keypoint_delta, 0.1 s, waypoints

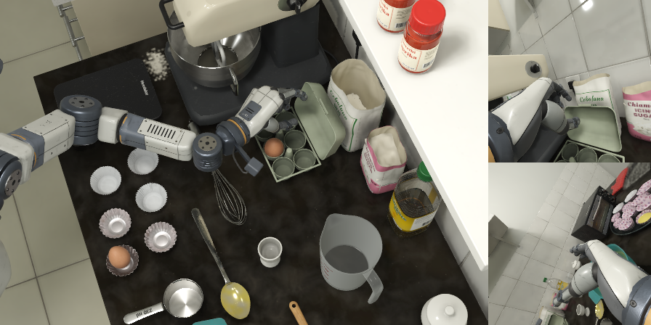R -217 1323 256, 72 -14 68, 70 12 -71, 96, tips 15 -12 123, 21 106 124, 4 106 125, -13 107 122, -28 104 102. L 55 1470 796, 67 67 31, -34 65 -68, 24, tips 15 -20 124, 16 -75 125, 6 -43 74, -10 -40 65, -21 -39 59. Camera 2433, -3 91 42, 100 4 0

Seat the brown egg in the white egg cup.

R500500500 L484502494499504489496501506t500505500i499497500m500500500r500500500l500500500
